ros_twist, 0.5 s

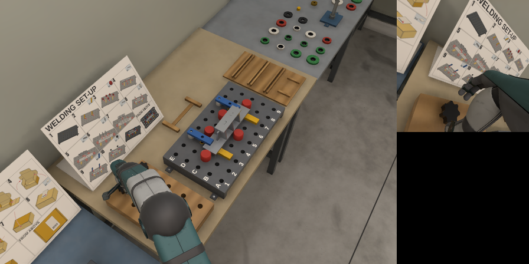R 618 384 919, 0 0 -100, 84 55 0, 57, tips 15 11 125, 24 83 126, 7 82 126. Base. Camera 13 74 2050, 60 5 -80, 9 -100 0

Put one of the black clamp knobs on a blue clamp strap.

twist: {linear: {x: -0.002, y: -0.002, z: -0.040}, angular: {x: 0.00, y: 0.00, z: 0.00}}
gripper: {position: 0.053}
thumb: {thumb_x: 0.000, thumb_y: 0.002, thumb_z: 0.000}
index: {index_x: 0.000, index_y: 0.001, index_z: 0.000}
middle: {middle_x: 0.000, middle_y: -0.001, middle_z: 0.000}
cmd_vel: {linear: {x: 0.000, y: 0.000}, angular: {z: 0.000}}
